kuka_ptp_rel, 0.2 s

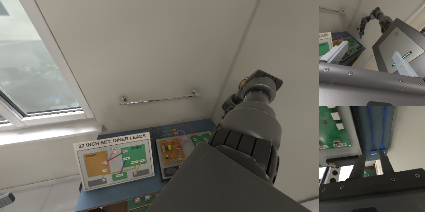R joints -16 98 -58 76 -39 26 106, 64 -752 124, -32 12 -94, -45 -89 4, 35. L joints 40 52 -15 140 -44 37 -66, 310 128 534, -26 -96 -7, -90 21 38, 110. Torso joints 856. Base. Head -46 38. Camera 111 -63 785, 55 -56 -61, -72 -70 0

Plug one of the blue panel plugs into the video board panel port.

R: PTP_REL {A1 1.16, A2 -7.52, A3 10.36, A4 -12.94, A5 -19.43, A6 -0.92, A7 -12.98}
L: PTP_REL {A1 0.12, A2 -0.11, A3 -0.11, A4 -0.02, A5 -0.09, A6 -0.10, A7 0.00}
